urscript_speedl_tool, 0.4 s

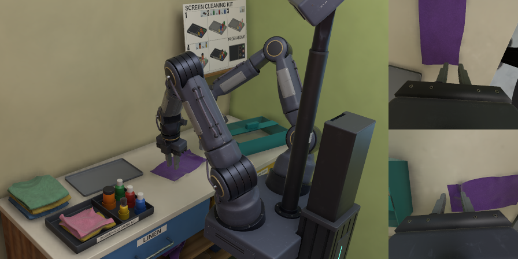R 99 781 1561, 0 100 0, -64 0 -77, 36. L -27 787 1394, 10 98 14, 81 0 -58, 24. Base. Camera 854, 3 41 91, 100 -7 0

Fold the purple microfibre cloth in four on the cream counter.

speedl(in_tool([-0.001, 0.002, -0.005, 0.00, 0.00, 0.00]), a=5) # right
rq_move(186) # right
speedl(in_tool([0.003, -0.001, -0.004, 0.00, 0.00, 0.00]), a=5) # left
rq_move(200) # left
set_base([0.000, 0.000, 0.000])
